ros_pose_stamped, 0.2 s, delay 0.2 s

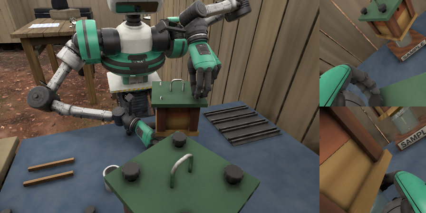R 475 45 58, 17 96 -21, 99 -17 0, 79, tips 15 -2 125, 24 92 126, 6 91 125, -10 42 56, -22 42 51. L 537 90 258, 0 0 -100, -100 2 0, 19, tips 15 -31 124, 23 -65 125, 6 -64 125, -10 -43 56, -22 -42 51. Base. Camera 994 -167 513, -82 26 -51, 30 95 0
right_pose: {position: {x: 0.4754, y: 0.0452, z: 0.0582}, orientation: {x: -0.594, y: -0.502, z: -0.482, w: 0.404}}
right_gripper: {position: 0.0787}
right_thumb: {thumb_x: 0.0149, thumb_y: -0.0022, thumb_z: 0.1246}
right_index: {index_x: 0.0239, index_y: 0.0918, index_z: 0.1256}
right_middle: {middle_x: 0.0061, middle_y: 0.0913, middle_z: 0.1251}
right_ring: {ring_x: -0.0103, ring_y: 0.0419, ring_z: 0.0563}
right_little: {little_x: -0.0218, little_y: 0.0415, little_z: 0.0513}
left_pose: {position: {x: 0.5371, y: 0.0895, z: 0.2582}, orientation: {x: 0.699, y: -0.715, z: 0.000, w: 0.002}}
left_gripper: {position: 0.0188}
left_thumb: {thumb_x: 0.0152, thumb_y: -0.0307, thumb_z: 0.1245}
left_index: {index_x: 0.0230, index_y: -0.0647, index_z: 0.1251}
left_middle: {middle_x: 0.0060, middle_y: -0.0642, middle_z: 0.1249}
left_ring: {ring_x: -0.0099, ring_y: -0.0432, ring_z: 0.0558}
left_little: {little_x: -0.0217, little_y: -0.0415, little_z: 0.0512}
base: {forward: 0.0000, left: 0.0000, turn_left: 0.000}

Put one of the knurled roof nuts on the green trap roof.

right_pose: {position: {x: 0.4755, y: 0.0451, z: 0.0580}, orientation: {x: -0.594, y: -0.501, z: -0.483, w: 0.403}}
right_gripper: {position: 0.0639}
right_thumb: {thumb_x: 0.0169, thumb_y: 0.0346, thumb_z: 0.1230}
right_index: {index_x: 0.0227, index_y: 0.0741, index_z: 0.1255}
right_middle: {middle_x: 0.0059, middle_y: 0.0734, middle_z: 0.1231}
right_ring: {ring_x: -0.0105, ring_y: 0.0421, ring_z: 0.0561}
right_little: {little_x: -0.0211, little_y: 0.0407, little_z: 0.0520}
left_pose: {position: {x: 0.5376, y: 0.0901, z: 0.2580}, orientation: {x: 0.335, y: -0.942, z: 0.003, w: 0.001}}
left_gripper: {position: 0.0038}
left_thumb: {thumb_x: 0.0145, thumb_y: -0.0466, thumb_z: 0.1194}
left_index: {index_x: 0.0219, index_y: -0.0583, index_z: 0.1236}
left_middle: {middle_x: 0.0058, middle_y: -0.0544, middle_z: 0.1210}
left_ring: {ring_x: -0.0101, ring_y: -0.0435, ring_z: 0.0556}
left_little: {little_x: -0.0213, little_y: -0.0415, little_z: 0.0513}
base: {forward: 0.0000, left: 0.0001, turn_left: 0.000}
